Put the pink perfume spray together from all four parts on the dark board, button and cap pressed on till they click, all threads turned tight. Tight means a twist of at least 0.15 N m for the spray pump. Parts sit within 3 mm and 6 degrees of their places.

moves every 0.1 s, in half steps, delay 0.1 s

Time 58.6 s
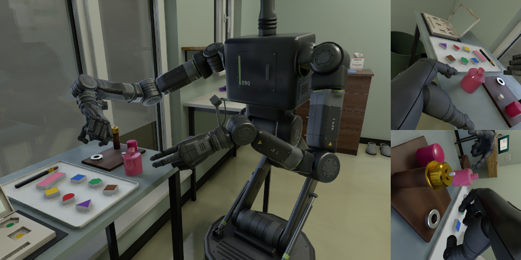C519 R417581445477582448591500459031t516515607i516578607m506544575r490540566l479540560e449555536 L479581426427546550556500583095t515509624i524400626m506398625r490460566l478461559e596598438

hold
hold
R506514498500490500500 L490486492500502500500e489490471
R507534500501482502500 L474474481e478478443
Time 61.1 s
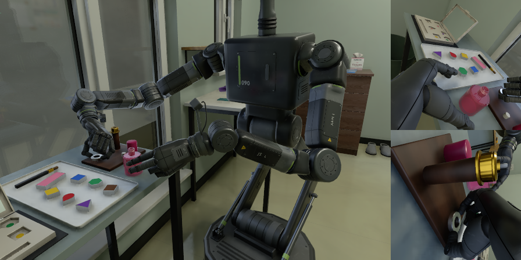C519 R417593445481582446594500467020t516523606i517571608m506544569r491540561l479540555e451558534 L466580416429545554560500580095t515509624i524400626m506398625r490460566l478461559e587590422

R513444494500510500500i500498499l500501499
R526430486502518499500t500502500m501500500
R552422470503532498500m500500501r500501501
R578424455503542498500
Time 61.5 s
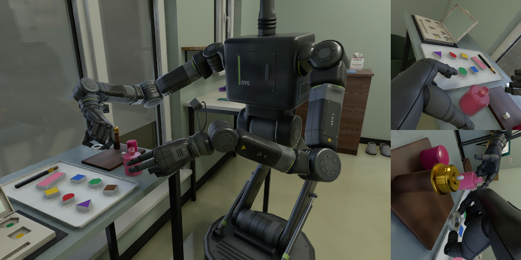C519 R420582443477583448591500459020t517523606i517571607m506544567r490541559l479541554e450557536 L466580416429545554560500580095t515509624i524400626m506398625r490460566l478461559e587590422

R601442443502548499500
R611458437498548501500t500502500i500498500m500500501l500500501
R609478436498546501500
R598492442497540502500t500503500i500497501m500500507r500499506l500498505
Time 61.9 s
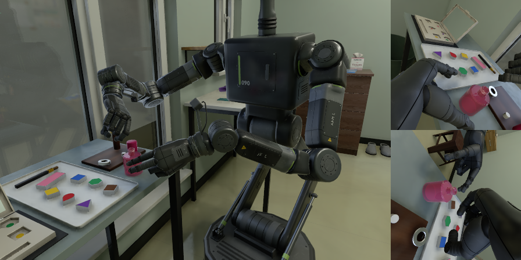C519 R438572432462583459574501433016t517525606i517569607m506544568r490541560l478541555e450557537 L466580416429545554560500580095t515509624i524400626m506398625r490460566l478461559e587590422

R575506457496528500500t500501500i500499500m500500506
R549512473496516500500t500503499i500497499m500500502r500500502l501499501
R523510488t501500500i500500501m500500502r500500502l501500501
Rt500501500i500498500m500500501r499500500
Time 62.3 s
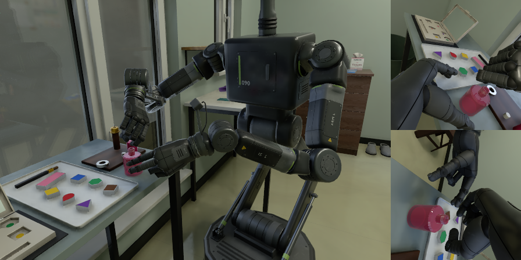C519 R451573425455582465561500421012t517528606i517566607m506544572r490541564l479539558e453561531 L466580416429545554560500580095t515509624i524400626m506398625r490460566l478461559e587590422

Rt500500501i500500501r500500502l500500502
R503498501t500501500i500498499r500500501l500500501
R493492504500494500500t500499500i500500499
R476486511502486499500t499494501i499505500
R451486519503470498500t499488502i499511501
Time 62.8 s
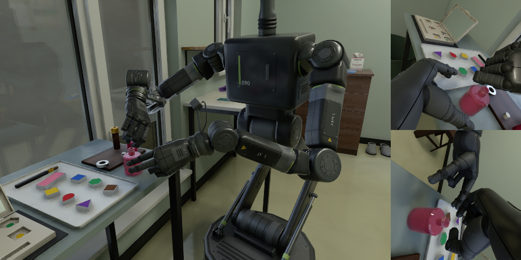C519 R451573425455582464562500422011t517528606i518565607m506543574r490540566l479539560e453562530 L466580416429545554560500580095t515509624i524400626m506398625r490460566l478461559e587590422

R428496529505452497500t498488502i498512501
R416510532502440499500t499492500i499508500
R412524532498434501500
R424548529497442502500
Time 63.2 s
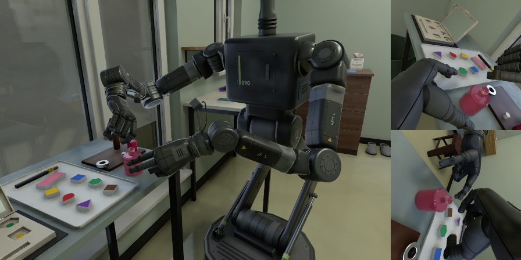C519 R439573429468583455581500442029t516516608i516577608m506543574r490540566l479539560e450556532 L466580416429545554560500580095t515509624i524400626m506398625r490460566l478461559e587590422

R438572522497460502500
R462584515497480502500
R484574508
R498554504
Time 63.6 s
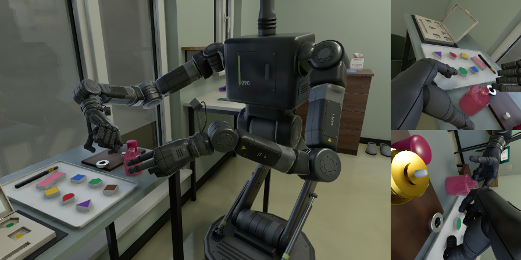C519 R427586433482582446595499468031t516515607i516578608m506543574r490540566l479539560e451557528 L466580416429545554560500580095t515509624i524400626m506398625r490460566l478461559e587590422

R501534502
R503516501
hold
Rt501500500
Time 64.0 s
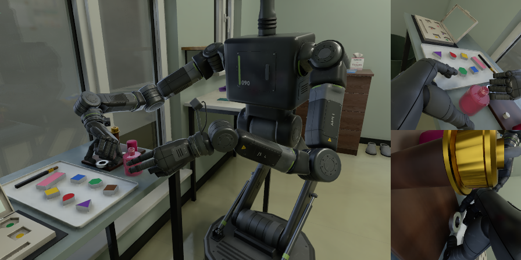C519 R426594434482581445595500469031t515515607i516578608m506543574r490540566l479539560e452560528 L466580416429545554560500580095t515509624i524400626m506398625r490460566l478461559e587590422

R502502499
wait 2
Rt501503499i500497500
Rt502508499i501491500
Rt502512499i501488500
Rt501506500i500496500
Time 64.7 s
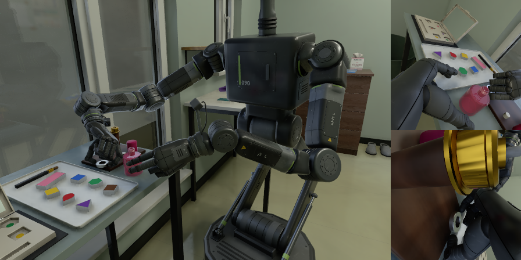C519 R426594434482582445595500469027t516518606i516576607m506543574r490540566l479539560e452560528 L466580416429545554560500580095t515509624i524400626m506398625r490460566l478461559e587590422

Rt500501500m500500499r500500499l500500499
Rt500501499i500499499m500500497r500500497l501500497
hold
Rt501502499i501496499m500500497r500500497
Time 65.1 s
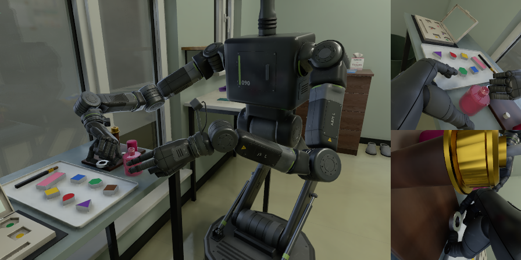C519 R426594434482581445595500468020t516523606i517573607m506544573r490540565l479539559e452560528 L466580416429545554560500580095t515509624i524400626m506398625r490460566l478461559e587590422

R503496501t501503500m500500497r500500497l500500497
R503488501m500500497
R503476501m500500497r500500497
R504460500500504500500t500502499i500498500m500500497l500501498
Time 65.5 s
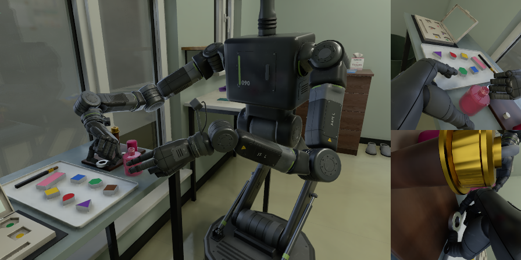C519 R426593434482582445595500468019t517523606i517571607m506544569r490540561l479539555e452559528 L466580416429545554560500580095t515509624i524400626m506398625r490460566l478461559e587590422

R514440496502516499500t500502499r500501499l500501499
R528422492504530500500m500501500
R556412481504546500500i500498500m500500501l500501501
R583418471502558499500
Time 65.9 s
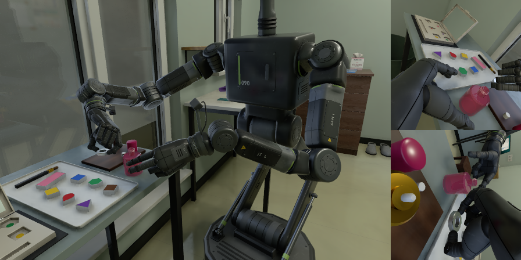C519 R429581433475583450590500456020t517523606i517572607m506544567r490541560l479540554e451557530 L466580416429545554560500580095t515509624i524400626m506398625r490460566l478461559e587590422

R605442464500562500500
R605468464497556502500
R586494472496540500500
R556510481496524500500
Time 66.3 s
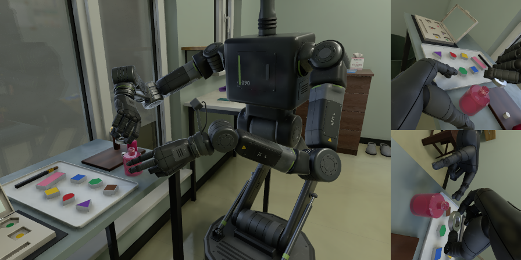C519 R447572427457582463566501425020t517523606i517572608m506544567r490541560l478541555e451558533 L466580416429545554560500580095t515509624i524400626m506398625r490460566l478461559e587590422

R526512493
hold
hold
R501504502501500497500
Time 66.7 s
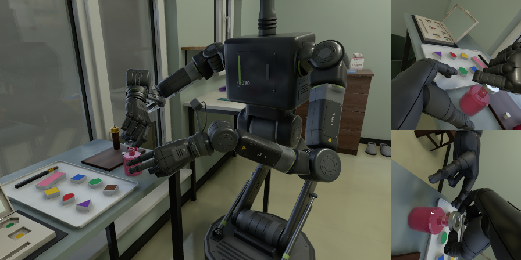C519 R451573425454582465561500421020t517523606i517572608m506544567r490541560l478541555e453561531 L466580416429545554560500580095t515509624i524400626m506398625r490460566l478461559e587590422

R498512501502500496500
R498514501
R501510502
R503512501
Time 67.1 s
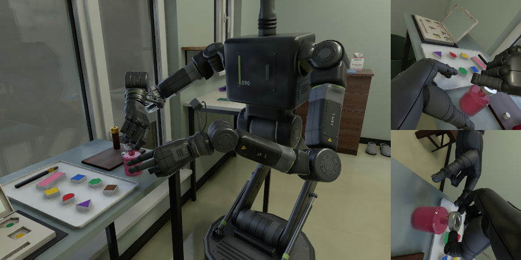C519 R451576425456583466561500421020t517523606i517572608m506544567r490541560l478541555e453561531 L466580416429545554560500580095t515509624i524400626m506398625r490460566l478461559e587590422

R503518501
R501522502
R501522502
R503514501
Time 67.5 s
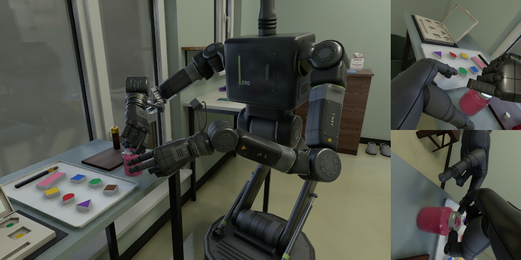C519 R451580425456583466561500421020t517523606i517572608m506544567r490541560l478541555e454563532 L466580416429545554560500580095t515509624i524400626m506398625r490460566l478461559e587590422

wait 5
Rt500501500i500499500
Rt500499500i500499500
Ri500501500
Rt500498500i500502500
R500490500t500498500i500503500
